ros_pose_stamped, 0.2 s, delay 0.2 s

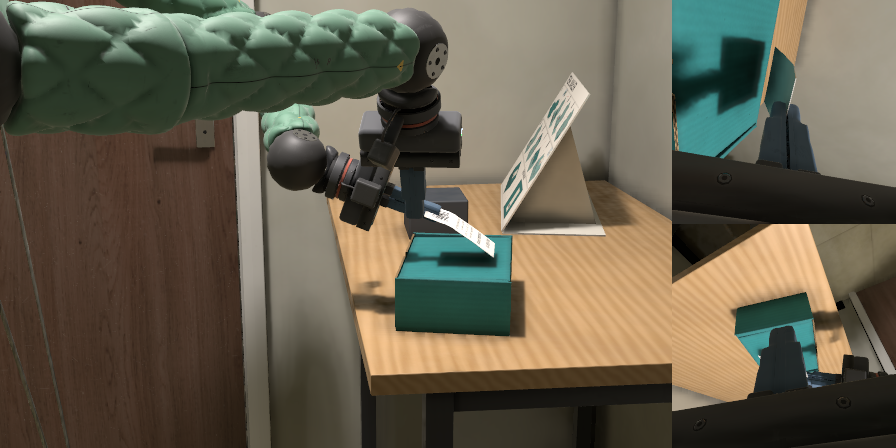R 755 -98 210, 2 43 -90, -100 4 0, 0. L 763 139 147, 94 -3 -35, 35 -1 94, 0. Base. Camera 828 -1206 471, -14 96 -25, 99 15 -2
right_pose: {position: {x: 0.7555, y: -0.0975, z: 0.2104}, orientation: {x: -0.676, y: 0.703, z: 0.151, w: 0.158}}
right_gripper: {position: 0.0000}
left_pose: {position: {x: 0.7634, y: 0.1394, z: 0.1469}, orientation: {x: 0.589, y: 0.571, z: 0.398, w: 0.410}}
left_gripper: {position: 0.0001}
base: {forward: 0.0000, left: 0.0000, turn_left: 0.000}

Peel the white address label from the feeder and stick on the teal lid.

right_pose: {position: {x: 0.7547, y: -0.0963, z: 0.2112}, orientation: {x: -0.677, y: 0.703, z: 0.150, w: 0.158}}
right_gripper: {position: 0.0002}
left_pose: {position: {x: 0.7621, y: 0.1404, z: 0.1454}, orientation: {x: 0.589, y: 0.572, z: 0.398, w: 0.410}}
left_gripper: {position: 0.0000}
base: {forward: 0.0001, left: 0.0000, turn_left: -0.001}
